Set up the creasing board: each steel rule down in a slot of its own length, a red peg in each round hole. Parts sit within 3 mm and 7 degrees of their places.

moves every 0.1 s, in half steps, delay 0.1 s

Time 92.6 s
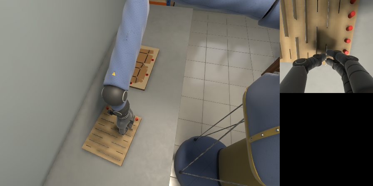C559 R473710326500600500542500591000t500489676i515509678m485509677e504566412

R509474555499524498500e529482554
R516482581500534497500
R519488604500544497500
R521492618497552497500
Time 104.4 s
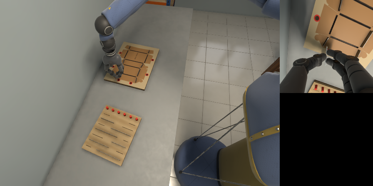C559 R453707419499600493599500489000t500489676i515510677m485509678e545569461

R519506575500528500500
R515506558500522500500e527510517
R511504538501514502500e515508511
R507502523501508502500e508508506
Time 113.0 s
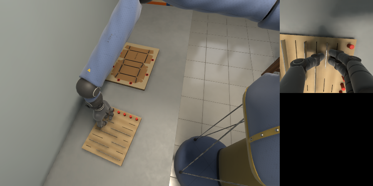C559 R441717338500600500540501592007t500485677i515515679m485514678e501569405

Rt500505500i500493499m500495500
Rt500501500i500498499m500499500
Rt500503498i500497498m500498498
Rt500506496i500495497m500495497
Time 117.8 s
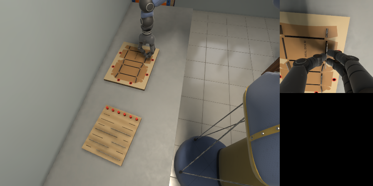C559 R505711459498600494594500466000t500490676i515510677m485510677e597570485

R500512500t500507497i500495498m500493497
R502510499
R503506497501500502500
R503502497
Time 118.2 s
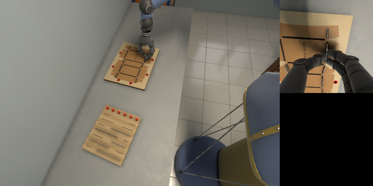C559 R504714459498600494594500466000t500490676i515510677m485509677e596571485

R502500499
R502498499
R502500499504500499500
R500502497506500498500
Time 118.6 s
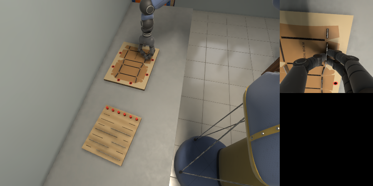C559 R505714460498600496594500466000t500490676i515510677m485509677e596572485

R499504493506500498500
R500506494506500498500
R502502496504500499500
hold
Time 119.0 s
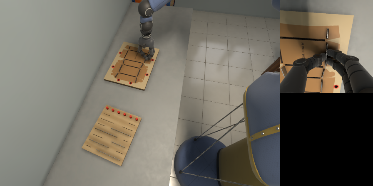C559 R504716459500600499594500466000t500490676i515510677m485509677e593572484

hold
Rt500504498i500497499m500497498
R500494497t500501500i500499500m500499500
Rt500498500i500502500m500501500
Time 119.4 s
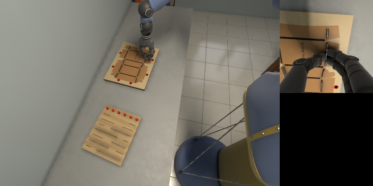C559 R504716459500600500594500466000t500489676i515510678m485510677e593572484

R500492497t500497500i500503500m500503500
R503488497t500496500i500504500m500504500
R503482497t500497500m500503500
R502476499t500497500m500503500
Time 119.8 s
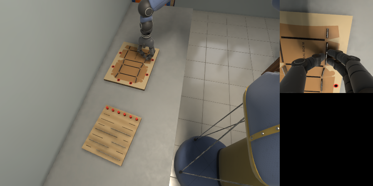C559 R505714459500600500594500466006t500485676i515514678m485514677e594571484

R500470497i500502500m500502500
R500466487502498499500
R495464473502494499500
R488470452500486500500
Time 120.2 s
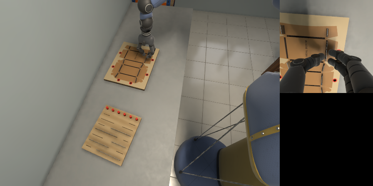C559 R504707456500600500595500468010t500483676i515516678m485515678e594569484

R485478432500480500500
R476484403500474500500
R468490381502468499500e417488473
R467494374502466499500e406488466
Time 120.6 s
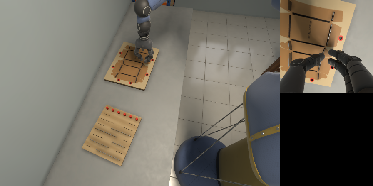C559 R498704436500600500599500487010t500483676i515516678m485515678e582567481

R467494374500466500500e407494461
R468496375499466498500
R468498375499466498500
R470500374500466500500
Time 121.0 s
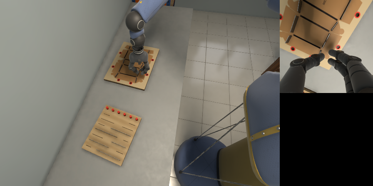C559 R490704409501600500599499514010t500483676i515516678m485515678e560567471

R467496374498466501500
R467494374498466501500
R468496375500466500500
R468498375500466500500
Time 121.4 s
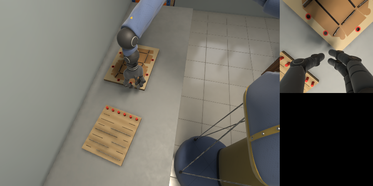C559 R482704381500600500592500539010t500483676i515516678m485515678e539569456

R467498374500466500500e408486415
R468496375500466500500e411484410
R467494374500466500500e419496406
R468498375500466500500
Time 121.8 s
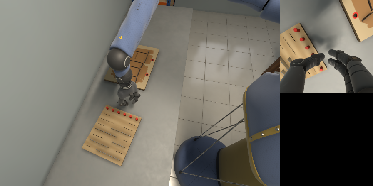C559 R474704353500600501578499562010t500483676i515516678m485515678e519567435

R468498375498466501500
R465500375498466501500
R467506376500466500500e438510393
R472514383500468500500e445512395
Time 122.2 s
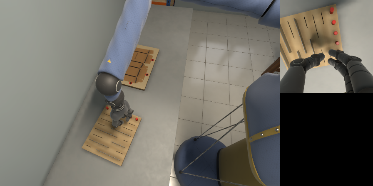C559 R466705325501600500559499581010t500483676i515516678m485515678e504568411

R474518394498470501500e457514405
R479518416500476503500
R484518435500482503500
R491516455498488501500t500499500
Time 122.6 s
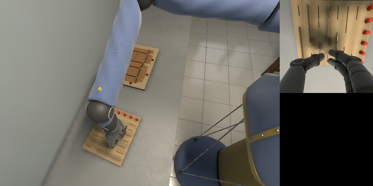C559 R461710306500600501542499591010t500483676i515516678m485515678e496571392

R494512471498494501500
R498506486
hold
hold
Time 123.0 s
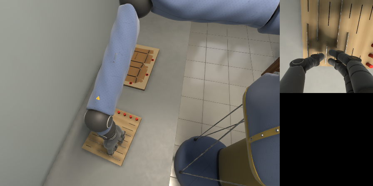C559 R460712302500600500540500592011t500482676i515516678m485515678e495573389

hold
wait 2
R502500499
hold
hold
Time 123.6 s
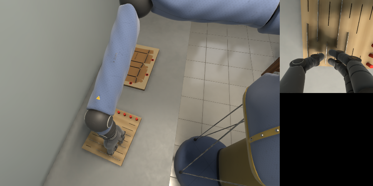C559 R460712302500600500540500592011t500482676i515516678m485515678e495573389

hold
R503510497
R503522497
R502522499500498500500
R502514499
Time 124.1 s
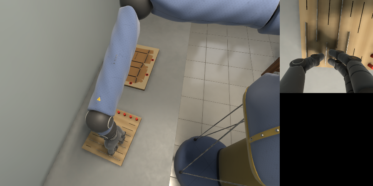C559 R460715302500600500540500592011t500482676i515516678m485515678e495576389

R502510499
R502506499
hold
Rt500500501
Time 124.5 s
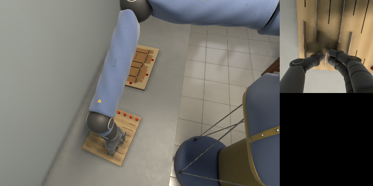C559 R460717302500600500539500592011t500483676i515516678m485515678e495577389

Rt500501500i500499500m500499500
Rt500504499i500497499m500497499
Rt500503500i500497500m500497500
Rt500504501i500496501m500497501
Rt500503501i500497501m500497501
Rt500505500i500495500m500496500
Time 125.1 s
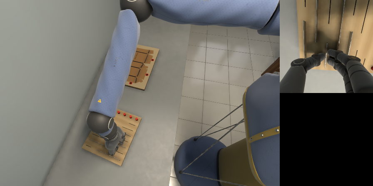C559 R460717302500600500539500592005t500485677i515512678m485513678e495577389

Rt500506500i500495500m500495500
Rt500503498i500498499m500498499
Rt500506497i500496498m500497498
Rt500509495i500493496m500494497
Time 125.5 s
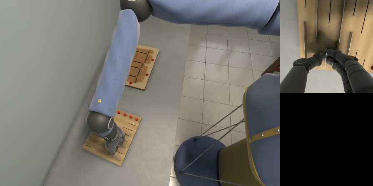C559 R460717302500600499539501592000t500487677i515510678m485509678e495577389

Rt500510496
R503494497
R503486497
R500476497
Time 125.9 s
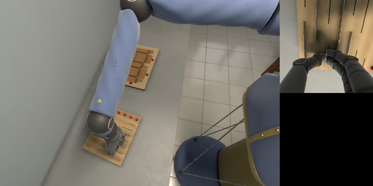C559 R460717302500600500539500592000t500489676i515509678m485509677e495576389

R502468499
R502464509502504499500
R501466523502508499500
R503472544500512500500
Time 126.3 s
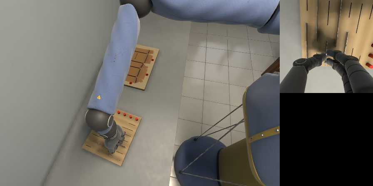C559 R460710304500600500541500591000t500489676i515509677m485509677e496572392

R504478564500516500500
R504484591499522498500
R506490613499528498500e541492596
R505494621499532498500
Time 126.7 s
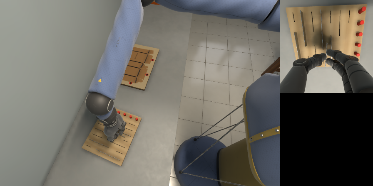C559 R461706322501600500554500584000t500489676i515509677m485509677e503569410

R505496621500532497500
R507498620500532497500
R505498618500532500500
R504498620500530500500e558498582
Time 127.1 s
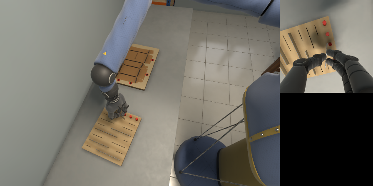C559 R462706349501600498573500568000t500489676i515509677m485509677e516569431

R505496621500530500500e560494578
R505496621500532500500
R505498621500532497500
R505498621499530498500
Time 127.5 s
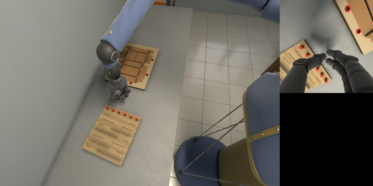C559 R463706377501600497588500548000t500489676i515509677m485509677e530569448

R504496620500532500500
R507496620500532500500e559498552
R507496620500530500500
R505496621501530502500
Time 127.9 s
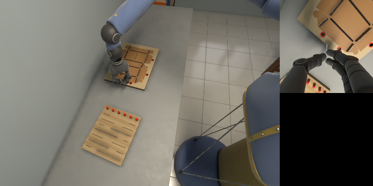C559 R464706405501600496597500526000t500489676i515509677m485509677e545568461

R505496621500532500500
R504496620500532500500
R504498620500532500500
R505500621500532500500
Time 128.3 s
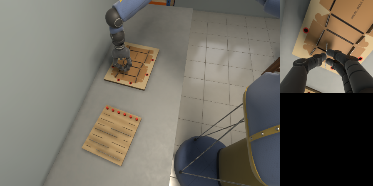C559 R465706432500600495600500501000t500489676i515509677m485509677e557570469

R507500620501530502500e532502520
R505502611501528502500e522502513
R503502600501526502500e516514510
R505506580500522500500e511516504
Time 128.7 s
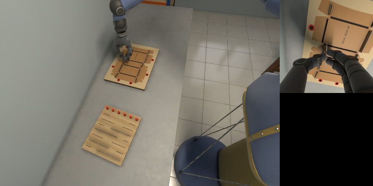C559 R466707459499600495598500478000t500489676i515509677m485509677e564571473

R503506560501516502500e504512502
R502504540501510502500m500493497
R502502524501506502500
R503500510501504502500
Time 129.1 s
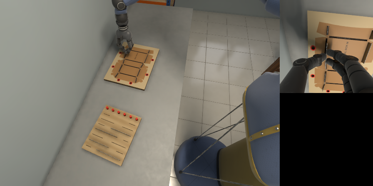C559 R467709471498600494595500468000t500489676i515509677m485509677e566573474

hold
hold
R500496497
R500498497
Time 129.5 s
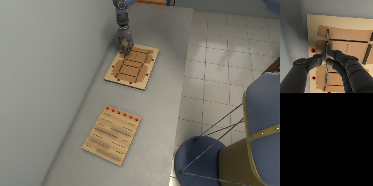C559 R467710473498600495594500467000t500489676i515509677m485509677e566573474

R500506497
R502514496
R502516496
R502510499
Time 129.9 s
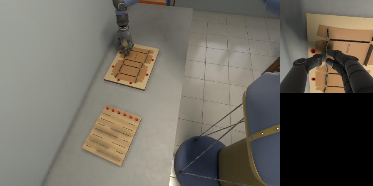C559 R467713472498600495594500467000t500489676i515509677m485509677e565574473

R502504499500502500500
R502502499
R502500499500500500500
R503498500
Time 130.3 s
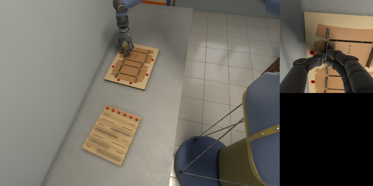C559 R467715473498600495594500466000t500489676i515509677m485509677e565575473

R502498499504500499500
R500502497506500498500
R500504494507500496500
R500506494509500498500
